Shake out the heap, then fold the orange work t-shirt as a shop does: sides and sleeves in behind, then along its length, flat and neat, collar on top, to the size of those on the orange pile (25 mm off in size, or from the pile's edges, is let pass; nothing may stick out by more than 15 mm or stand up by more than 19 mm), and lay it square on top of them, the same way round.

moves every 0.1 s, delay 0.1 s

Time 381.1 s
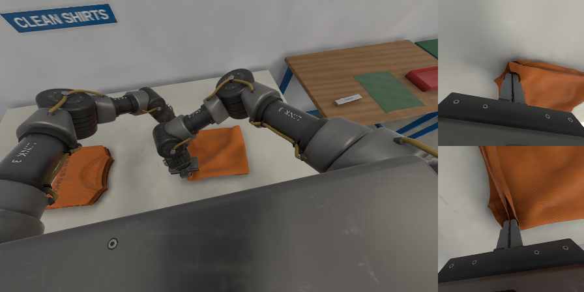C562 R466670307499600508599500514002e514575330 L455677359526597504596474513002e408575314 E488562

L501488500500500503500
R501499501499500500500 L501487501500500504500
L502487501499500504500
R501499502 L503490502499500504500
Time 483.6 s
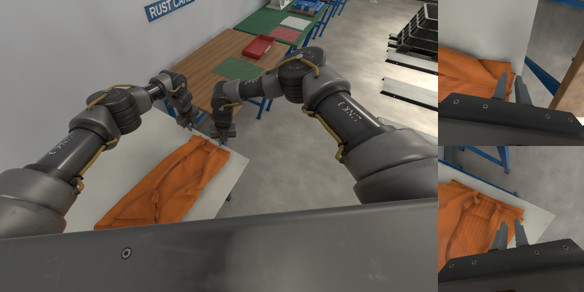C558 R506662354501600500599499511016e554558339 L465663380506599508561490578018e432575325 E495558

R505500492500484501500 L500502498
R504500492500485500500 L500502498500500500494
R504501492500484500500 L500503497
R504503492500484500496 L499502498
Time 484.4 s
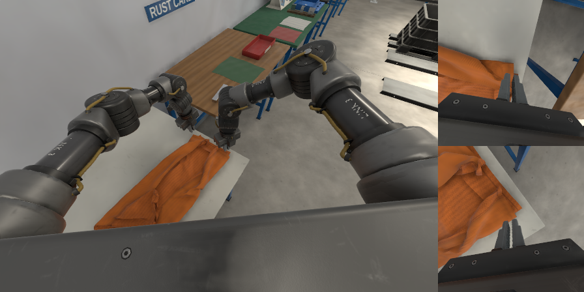C558 R510664348500600501584500555007e557556339 L464665379506599508561490578006e430577324 E495558

R503505492499484500500e503505500 L499503498
R503505493500485500493e504506500 L499503499500500500494
R503506494500487500500 L499502499
R502505495500489500500 L500502499
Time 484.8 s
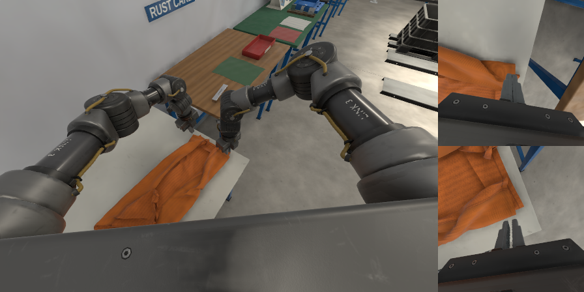C558 R511666345500600501570499572007e558557339 L464666378506599508561490578000e430578324 E495558

R501503495500492500500e501505500
R501502497500495500500e503506500 L500501499e500498500
R501501499
hold
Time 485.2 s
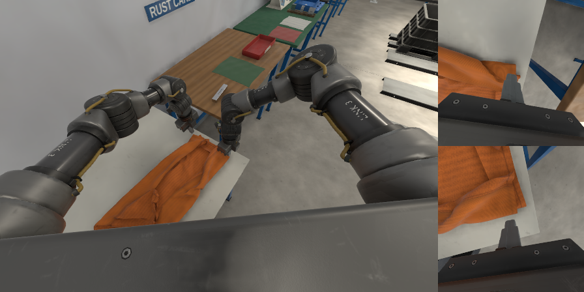C558 R512667343500600500562500579000e559559339 L464667378506599508561490578000e430577324 E495558

hold
hold
R500502500 L500502500
R500505500 L499505500500500501500
R501510500 L499510499
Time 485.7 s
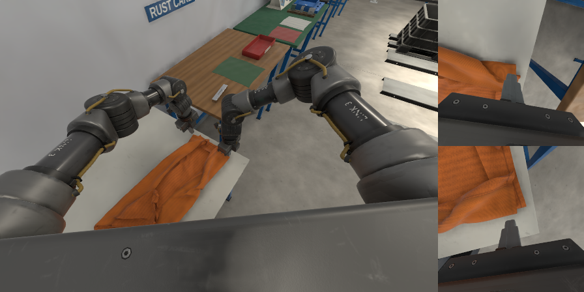C558 R512668344500600500562500579000e559560339 L464668378506599508561490578000e431578324 E495558

R501513500 L499513499
R501515500e501516498 L499516499499499501500
R501516501500499500500e504521497 L498517500
R502516501 L499516500499500501500
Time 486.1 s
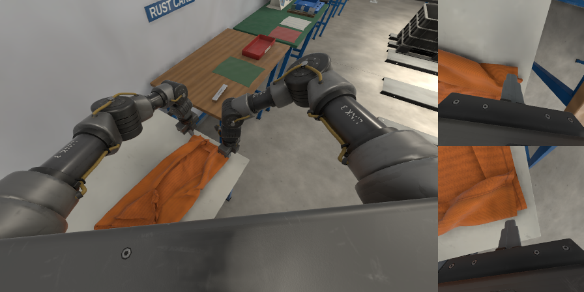C558 R512673343500600500562500579000e559566338 L464673378505600507561491579000e435581323 E495558

R502515501 L499514500
R500511500 L499510499499500501500
R500508499 L499507499
L499503500
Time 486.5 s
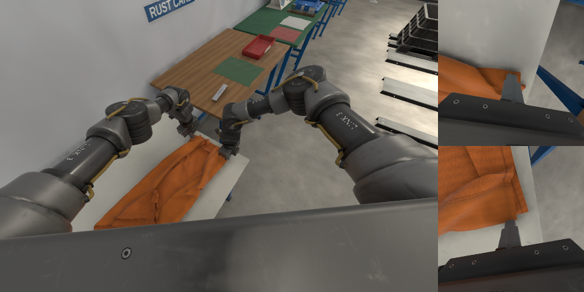C558 R512679344500600500561500579000e559570337 L463679377504600506561493579000e442583322 E495558

hold
hold
R500501500 L500501500
R500503500 L500503500
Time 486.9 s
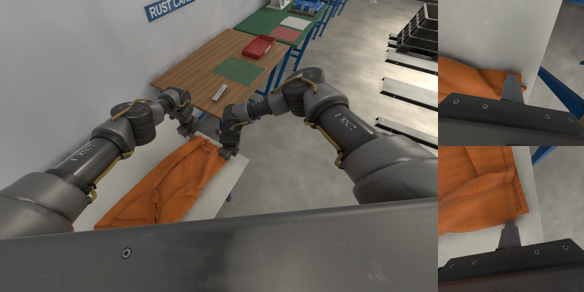C558 R513679344500600500561500579000e559570337 L463679377503600506561493579000e442584322 E495558

R500504500 L501504500
R500504500 L500505501
R500505500 L501505500
R500505499500501500500 L500505500
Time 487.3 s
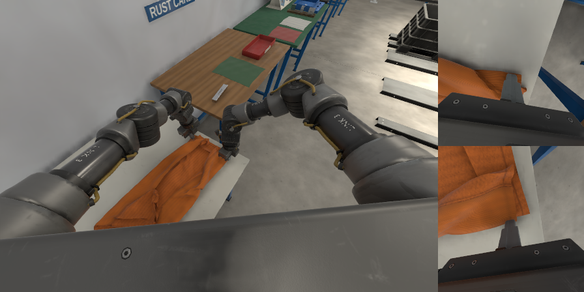C558 R512681344500600500561500579000e558571337 L463681378503600506561493579000e446585321 E495558

R500505500 L500505500
R500504500 L500505500500501500500
R500500500 L500500500500500500500e500500500
Le494499501
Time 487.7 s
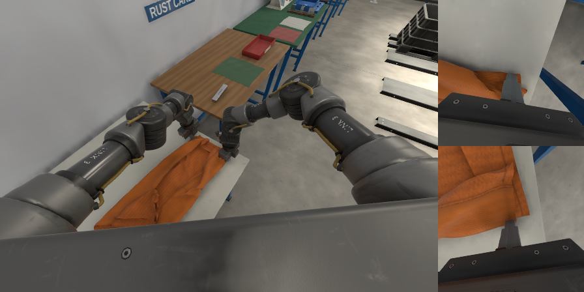C558 R512682344500600500562500579000e558573337 L463682378504600506561493579000e450586320 E495558

hold
hold
hold
hold
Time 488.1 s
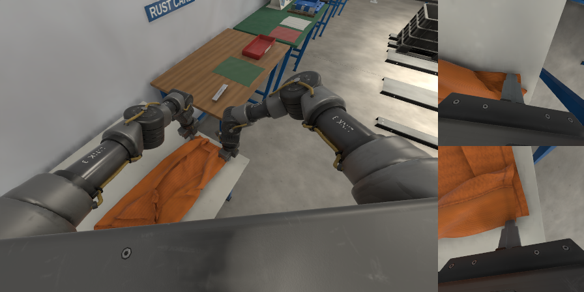C558 R512682344500600500562500579000e558572337 L463682378504600506561493579000e449585320 E495558

hold
hold
R501500500
hold
hold
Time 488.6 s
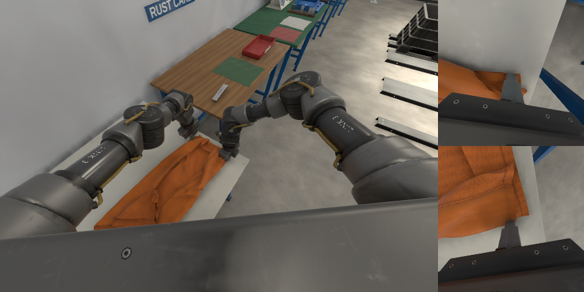C558 R513682344500600500562500579000e558572337 L463682378504600506561493579000e449585320 E495558

hold
L500500500
hold
Le491501502
hold
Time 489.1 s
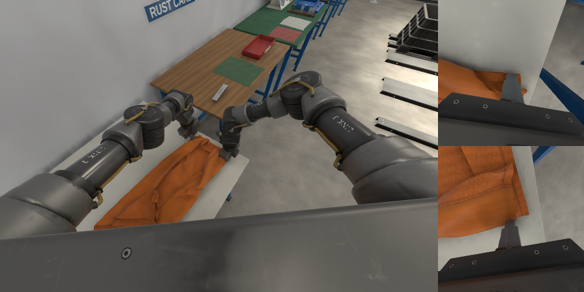C558 R513682344500600500562500579000e558572337 L463682378504600506561493579000e448585321 E495558

hold
L500500500500501500500
R500500500 Le493501501
hold
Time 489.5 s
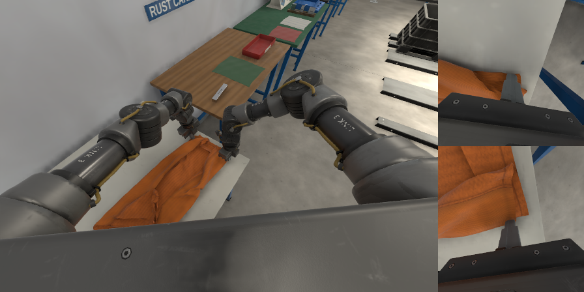C558 R513681344500600500562500579000e559571337 L463681378504600506562493579000e446584321 E495558

hold
Re501501501 Le493502501
hold
hold
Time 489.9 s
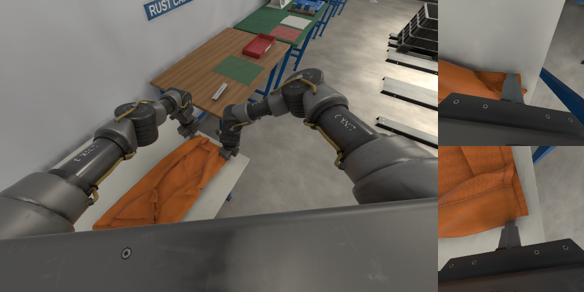C558 R513679344500600500562500579000e559570337 L463679378504600506561493579000e443583322 E495558

Re501500501 Le494502501
hold
hold
Re502501501 Le494502501
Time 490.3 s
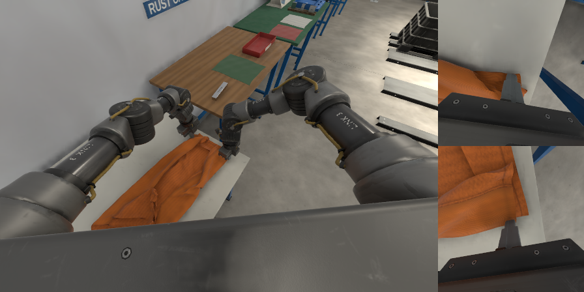C558 R513678344500600500562500579000e559569337 L463678378504600506561493579000e441583322 E495558

hold
hold
Re501500501 Le495502501
hold
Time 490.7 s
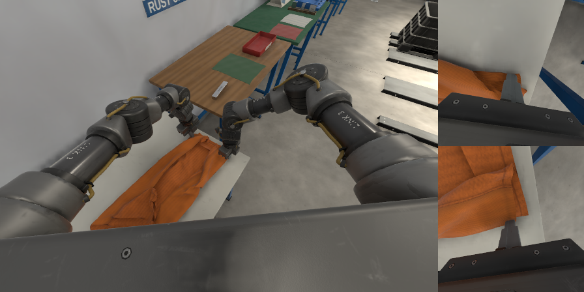C558 R513676344500600500562500579000e560568338 L463676378504600506562493579000e439582323 E495558

hold
Re502501501 Le495503501
hold
hold
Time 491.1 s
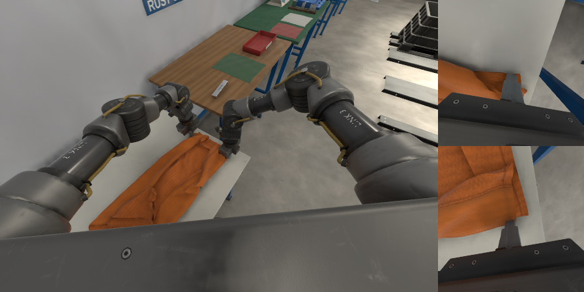C558 R513674344500600500562500579000e560566338 L463674378504600506561493579000e437580323 E495558

Re501501501 Le495502501
hold
Re502502501 Le494504501
hold
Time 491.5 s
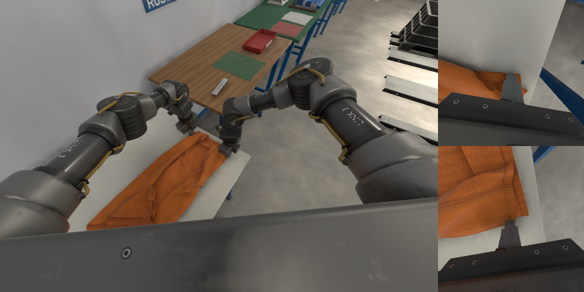C558 R513671344500600500562500579000e561564338 L463671378504600506562493579000e435579324 E495558

Re502502501 Le496504501
hold
Re502502501 Le496503501
hold
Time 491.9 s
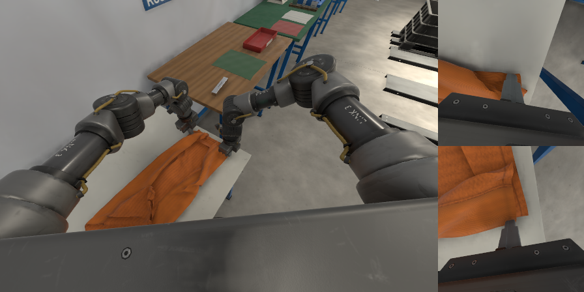C558 R513669344500600500562500579000e561562339 L463669378504600506562493579000e434578324 E495558

Re501502501 Le496504500
hold
Re502502501 Le496504501
hold
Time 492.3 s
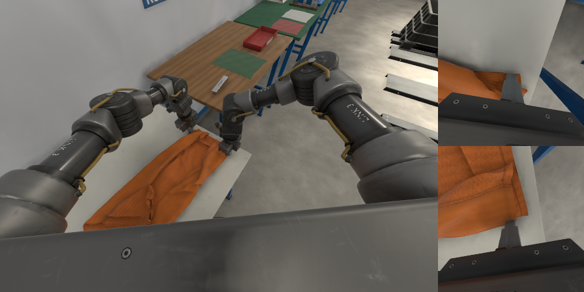C558 R513667344500600500562500579000e562561339 L463667378504600506562493578000e433577324 E495558

hold
Re501501500 Le497503500
hold
Re502502501 Le496504501
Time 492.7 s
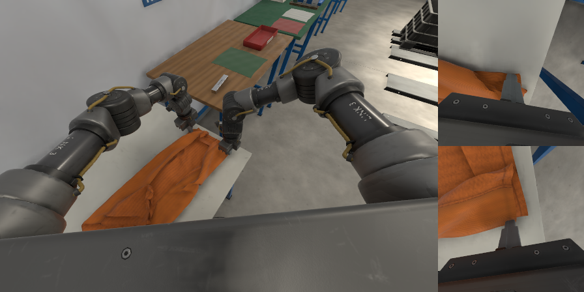C558 R513664344500600500562500579000e562559339 L463664378504600506561493579000e431576325 E495558

hold
hold
Re501501500 Le497503500
hold
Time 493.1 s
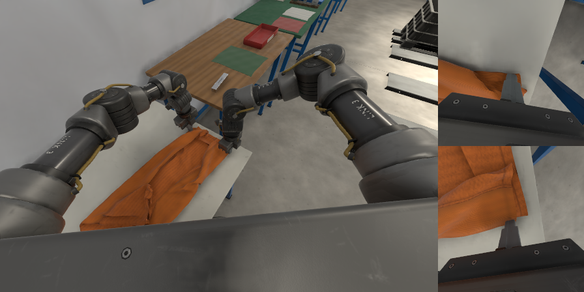C558 R513662344500600500562500579000e562558339 L463662378504600506562493578000e431574325 E495558

hold
Re501501500 Le498502500
hold
hold
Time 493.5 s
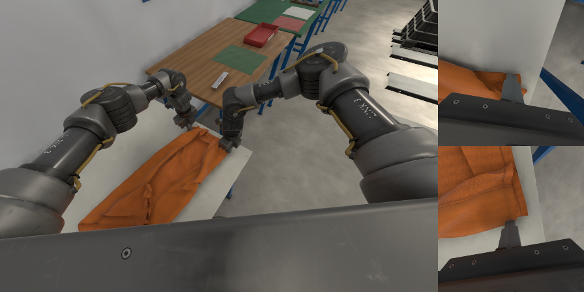C558 R513660344500600500562500579000e563556340 L463660378504600506561493579000e430573325 E495558

Re501501500 Le498502500
hold
hold
Re501500500 Le498502500
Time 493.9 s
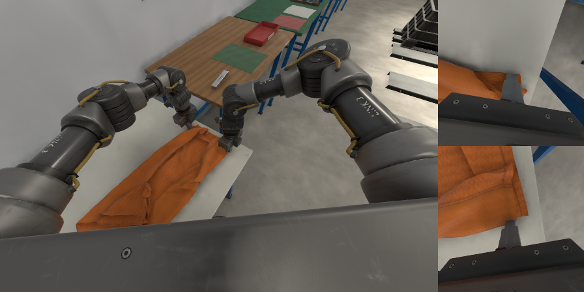C558 R513659344500600500562500579000e563555339 L463659378504600506561493579000e429573325 E495558

hold
hold
hold
Re501502500 Le499502500
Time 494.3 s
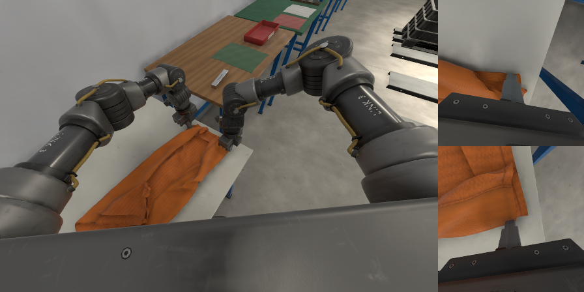C558 R513657344500600500562500579000e563554340 L463657378504600506562493579000e429572326 E495558

hold
hold
hold
Re501501500 Le499502500
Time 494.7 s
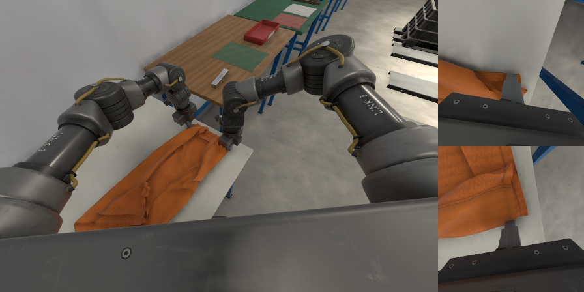C558 R513656344500600500562500579000e563553340 L463656378504600506562493579000e428571326 E495558

hold
hold
hold
hold
hold
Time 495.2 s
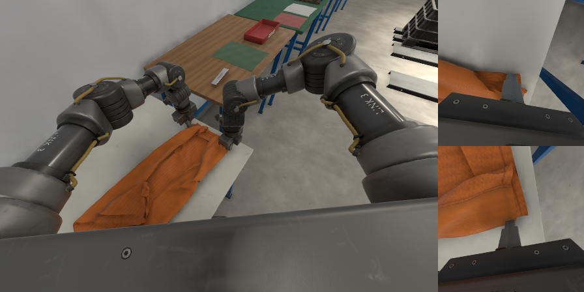C558 R513655344500600500562500579000e563552340 L463655378504600506562493579000e428571326 E495558

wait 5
R500501500 L500501500
hold
R500501500 L500502500
R500501500
L500502500500499500500
R500501500
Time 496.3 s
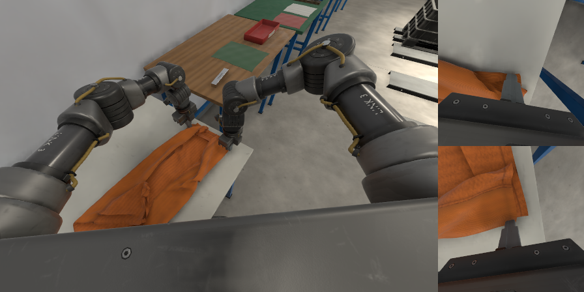C558 R513656344500600500562500579000e563553340 L463655378504600506562493579000e428571326 E495558

hold
R501501501499499500500 L501501501
R501501502 L501501502
R502501503 L501502503
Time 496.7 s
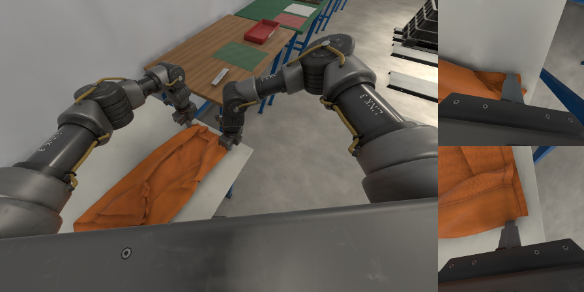C558 R513656344500600499561500579000e564553340 L463655378504600506561493579000e429571326 E495558

R503501504 L502501504
R504501505 L502501504
R504501505 L502501505
R504501506 L502501506
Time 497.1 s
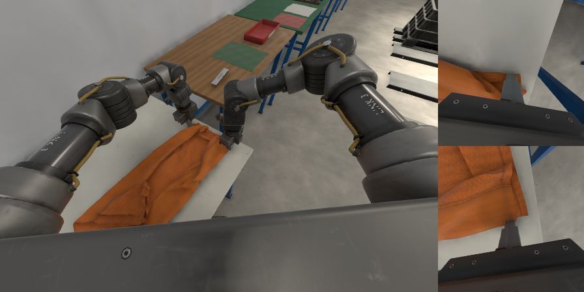C558 R514656346500600499561501579000e565553340 L464656379504600506561493579000e432570326 E495558

R504501506 L503501506
R505501507 L503501506
R505501507 L503501507
R506501508 L503501508
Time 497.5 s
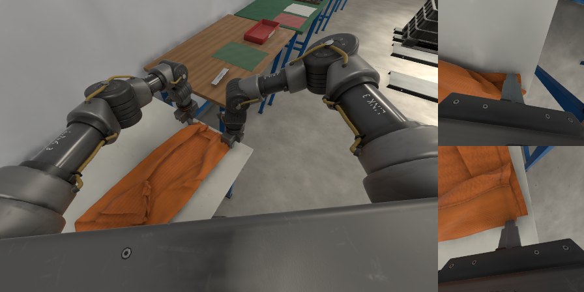C558 R515656348500600499561501579000e566552340 L465656382504600506561493579000e437570327 E495558

R506501508 L503501508
R505501507 L503501506
R503501504 L502501504
hold
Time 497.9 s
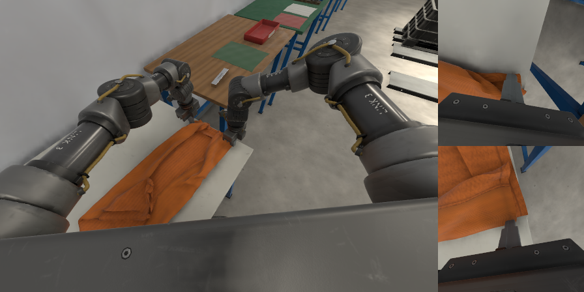C558 R517656351500600499561501579000e567552340 L466656384504600506561493579000e444569326 E495558

hold
hold
R500499501 L499499500
R500496501501501500500 L499496500
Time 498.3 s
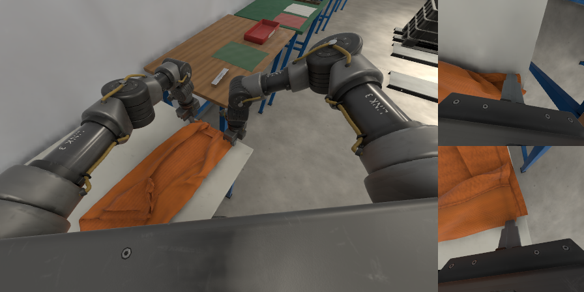C558 R517656351500600499561501579000e567552340 L466656384504600506561493579000e444569326 E495558

R500492501 L500492501
R500488500501501500510 L501489500500501499510
R500486499500500500507 L501486499500501499507
R499486500500500500513 L500486499500500500513
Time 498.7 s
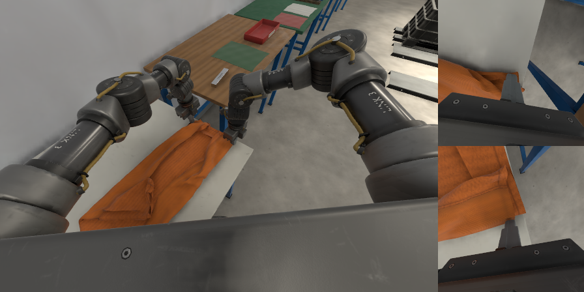C558 R517652351500600500562500579000e568549340 L466652384504600506561493579000e440567327 E495558

R497486501 L502486498
R497486501500500500519 L505487497500500500516
R495486501 L507486496
R494487502500500500507 L508487495500500500507
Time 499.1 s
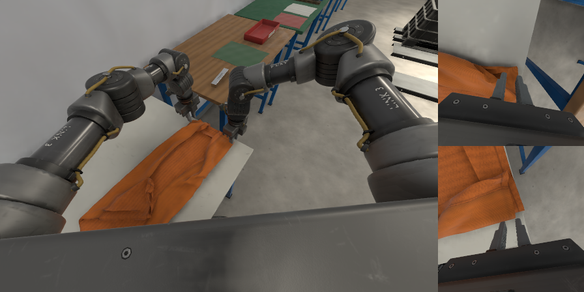C558 R517646351500600500562500579023e568545339 L467647383504600506561493579022e438564327 E495558

R493489503 L509488495
R494491503500500500503 L509491495500500500504e497492501
R495493502 L508493495e496491501
R497495502 L505496496
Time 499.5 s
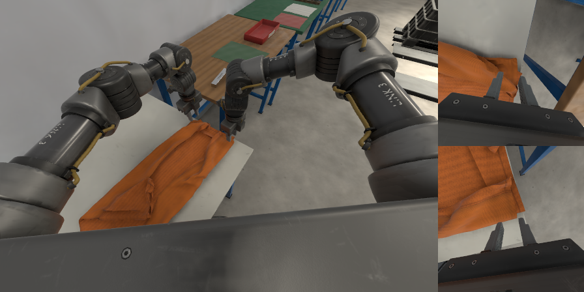C558 R514641352500600500562500579033e566542339 L471641382504600506561492579033e436560328 E495558

L503497498
hold
hold
hold
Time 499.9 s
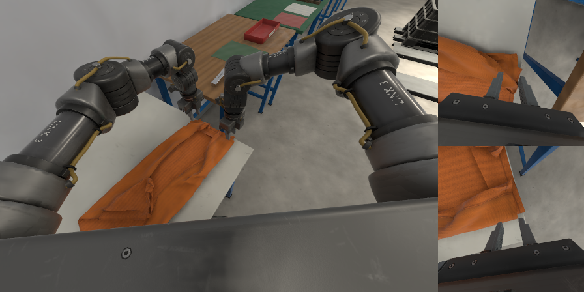C558 R513640353500600500562500579033e566542339 L472640381504600506561493579033e436559328 E495558

L498498495499500500500
R500499500 L495496489498500500500
R499498500 L491493482497500500500e477491500
R498498501 L489490476497501500500e470488499
R498498501 L487489470496500500500e467484498
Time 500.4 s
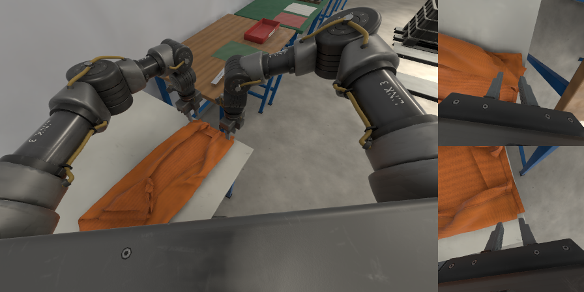C558 R513640353500600500562500579033e565541339 L469638376504600504561495579033e428557328 E495558

R498498502 L486490466495500499500e466483497
R498498503 L484492464495500499500e465483495
R497499503 L484495464495500499500e468482495
R495499504e497500500 L484497463496500498500e468482492
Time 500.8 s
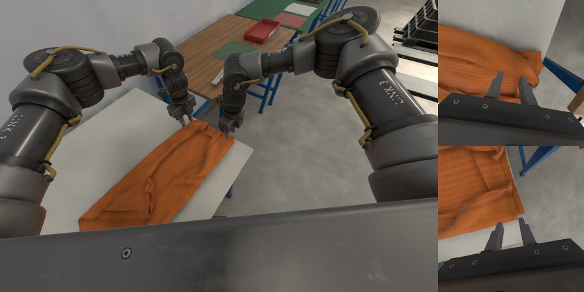C558 R512640354500600500562500579033e564541339 L463635362505600498561498579033e414550326 E495558

R493499505e491499500 L484498463497500498500e469482490
R492498508 L484498463497500498500e470482490
R490499509 L485498463497500497500e472486489
R489500510 L485499463497500497500
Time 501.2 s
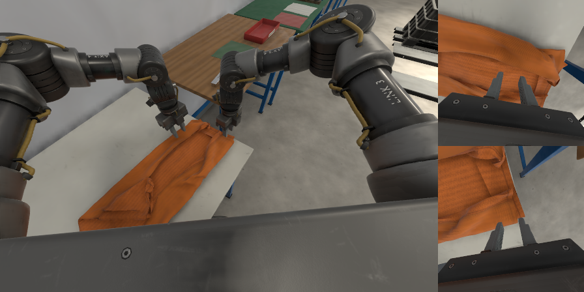C558 R510639357500600500562500579033e560541339 L457634347507600495561500579033e401543322 E495558

R488500510 L485499463497500497500
R488500511 L484500463497500497500
R488499511 L484499464
R487499511 L485499463498500498500
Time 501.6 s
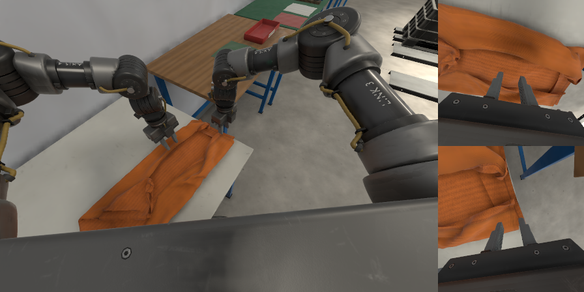C558 R505639361500600500562500579033e554542339 L451634332511599492561500579033e389544316 E495558

R488499511 L486499464498501498500
R488500511 L485501464498500498500
R489501511 L485502464498500498500e475503483
R488502510 L485505464498500498500e477504483
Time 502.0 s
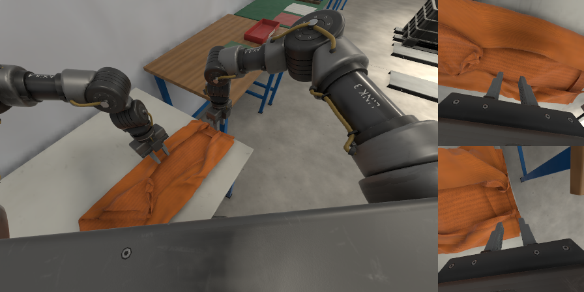C558 R499639365500600500562500579033e547543338 L445634317514599490561500579033e378546309 E495558

R489502510 L486506465e480505485
R489502510 L487507468498500499500
R491504509 L489508472
R493504506 L491507479499500499500
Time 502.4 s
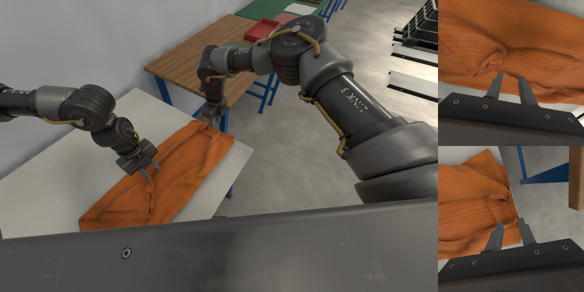C558 R495640370500600500562500579033e540545336 L439636304516598488561500579033e371549304 E495558

R495502505 L494504486
L497502492
hold
hold
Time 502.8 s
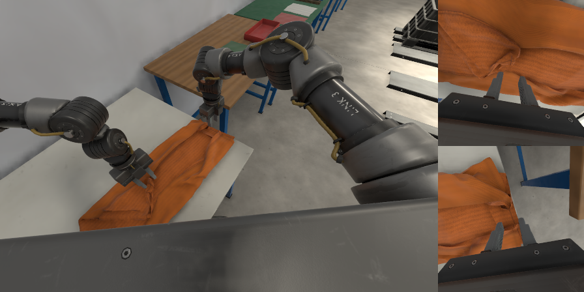C558 R493641371500600500562500579033e538546336 L437638298517598487561500579033e369550301 E495558

hold
R501500499 L500501500
R504499497 L500502500500500500497
R507498494 L499504500
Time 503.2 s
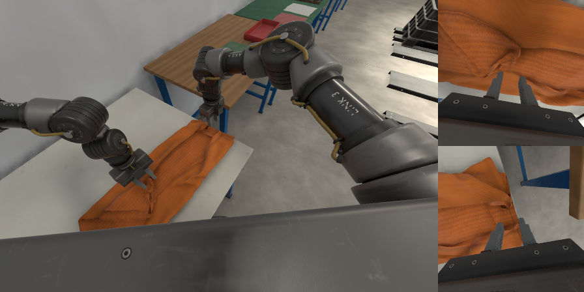C558 R494641371500600500562500579033e539546336 L437638298516598487561500579033e369550301 E495558

R510498492 L499506500
R512498490 L499507500
R512498488499499500500 L499508500500500500495
R513498488 L499509500
